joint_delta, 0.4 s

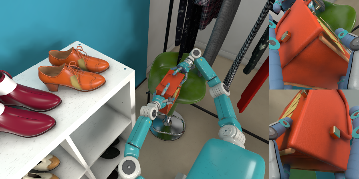R joints 65 78 -4 57 -49 107 -163, 546 -457 75, 14 89 -44, 99 -12 9, 88, tips 0 -53 124, 75 0 122, 0 48 124, -79 0 120. L joints 116 11 -67 63 -68 26 -112, 519 -303 67, 5 -95 -29, -100 -6 3, 98, tips 0 52 125, 84 0 118, 0 -60 125, -84 0 118. Torso joints 87. Camera 237 348 898, 42 -52 -75, -79 -62 -1

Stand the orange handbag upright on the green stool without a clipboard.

R508490492477493512482485t500529495i500500500m500461489r503500502 L494496493499494490503485t500474497i501500500m500537497r500500500
